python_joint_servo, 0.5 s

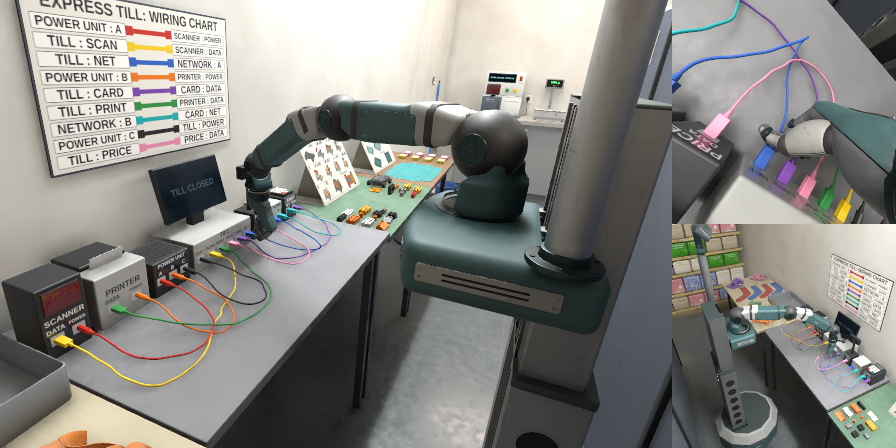R joints 22 83 40 57 161, 700 -268 841, 60 -4 -80, -80 5 -60, 0, tips 53 53 113, 21 48 120, 5 36 70. Torso joints 752. Base. Camera 21 709 1343, 36 -86 -36, -91 -40 5
arm.servo_j([0.391, 1.449, 0.704, 0.991, 2.817])
arm.gripper.move(0.000)
arm.move_thumb(0.053, 0.053, 0.113)
arm.move_index(0.021, 0.048, 0.120)
arm.move_middle(0.005, 0.036, 0.070)
torso.move(0.752)
base.move(0.000, 0.000, 0.000)

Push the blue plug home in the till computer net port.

arm.servo_j([0.389, 1.475, 0.650, 1.015, 2.819])
arm.move_thumb(0.054, 0.053, 0.114)
arm.move_index(0.019, 0.033, 0.115)
